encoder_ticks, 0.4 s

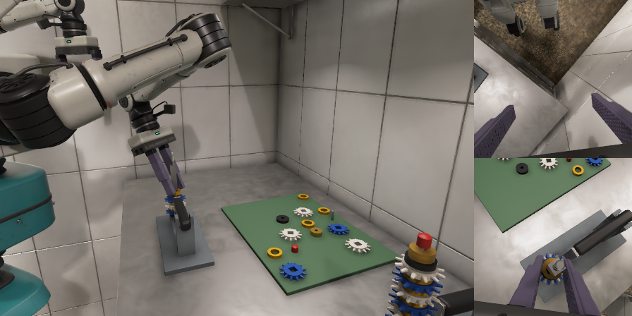R joints 117 33 -123 120 97 -89 -12, 374 -245 965, 0 -42 -91, -100 0 0, 33. L joints 126 26 -94 87 122 -103 64, 427 107 1200, 0 0 -100, 0 100 0, 128. Torso joints 389. Base. Camera -247 -697 1272, 88 38 -29, 39 -92 -1
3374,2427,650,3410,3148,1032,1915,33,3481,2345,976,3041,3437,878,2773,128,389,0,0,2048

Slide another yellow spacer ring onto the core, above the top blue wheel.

3361,2427,644,3410,3132,1042,1920,28,3481,2345,976,3041,3437,878,2773,128,389,0,0,2048
